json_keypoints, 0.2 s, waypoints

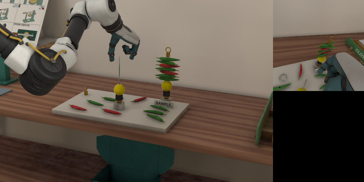R 522 -455 1030, 23 25 -94, 74 -67 0, 37, tips 15 10 125, 15 81 125, 6 44 74, -10 40 66, -22 39 59. Base. Camera -836 -1057 1380, 88 36 -30, 38 -92 2
{"arm": {"points": [494.1, -485.6, 1142.3, 501.0, -436.0, 1029.5, 543.5, -474.6, 1029.8], "thumb": [14.8, 10.0, 124.6], "index": [14.8, 81.0, 125.3], "middle": [5.9, 43.7, 74.3], "ring": [-10.1, 39.8, 66.0], "little": [-21.7, 39.0, 59.4]}, "base": [0.0, 0.0, 0.000]}

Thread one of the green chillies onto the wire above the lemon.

{"arm": {"points": [515.3, -465.4, 1164.7, 523.8, -422.4, 1050.9, 556.8, -450.3, 1051.0], "thumb": [14.8, 20.0, 124.6], "index": [14.8, 69.0, 125.3], "middle": [6.2, 43.4, 74.5], "ring": [-10.2, 39.8, 66.0], "little": [-21.4, 39.1, 59.4]}, "base": [0.0, 0.1, 0.000]}
